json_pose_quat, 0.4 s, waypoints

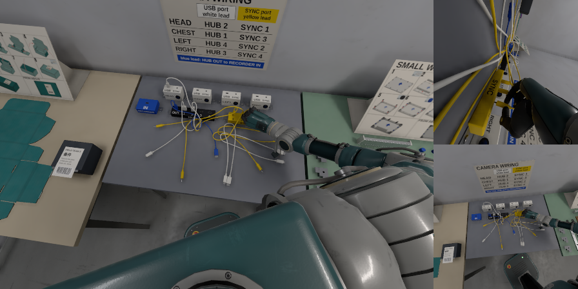R 505 -311 53, 88 -25 -41, 32 94 11, 0, tips 16 36 106, 19 56 109, 6 45 62, -10 43 55, -22 42 51. Base. Head -18 65. Camera 108 -23 742, 39 -13 -91, -31 -95 0
{"arm": {"position": [0.505, -0.311, 0.053], "rotation": [0.543, 0.166, 0.822, -0.044], "gripper": 0.000, "thumb": [0.016, 0.036, 0.106], "index": [0.019, 0.056, 0.109], "middle": [0.006, 0.045, 0.062], "ring": [-0.010, 0.043, 0.055], "little": [-0.022, 0.042, 0.051]}, "base": [0.000, 0.000, 0.000], "head": [-0.316, 1.142]}

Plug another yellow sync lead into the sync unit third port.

{"arm": {"position": [0.505, -0.311, 0.054], "rotation": [0.541, 0.166, 0.823, -0.044], "thumb": [0.018, 0.039, 0.103], "index": [0.019, 0.053, 0.105], "middle": [0.006, 0.044, 0.070], "ring": [-0.010, 0.041, 0.059], "little": [-0.022, 0.040, 0.054]}}
